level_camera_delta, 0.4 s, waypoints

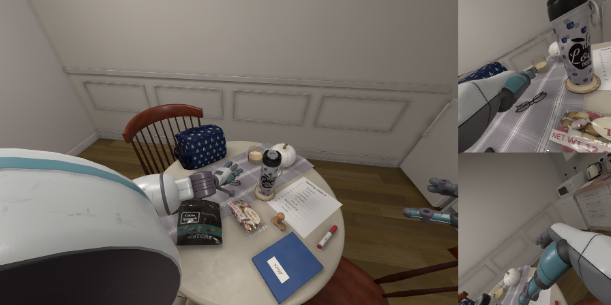R 470 357 271, -48 39 79, 84 -5 54, 119, tips 21 -14 152, 30 130 154, 6 130 155. L -5 662 559, 17 97 17, -23 21 -95, 34, tips 73 -128 92, 38 -176 122, 6 -190 126. Camera 713, 0 62 78, 100 0 0

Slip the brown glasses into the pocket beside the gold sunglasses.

R500500501 L513476533503499508499t500499500i500497497
